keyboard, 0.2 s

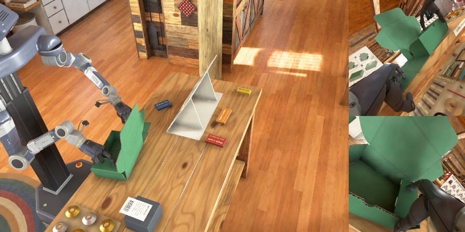R -427 1094 941, 19 97 -17, 92 -24 -31, 96, tips 14 -13 123, 23 102 126, 6 107 125, -10 40 66, -22 39 59. L -369 1177 1273, 27 88 -38, -54 47 70, 25, tips 16 -19 106, 17 -75 108, 6 -44 74, -10 -40 66, -21 -39 60. Base. Camera 1169, -6 66 75, 100 9 0

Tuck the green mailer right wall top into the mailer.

R> x10 L> d10 r1 s3
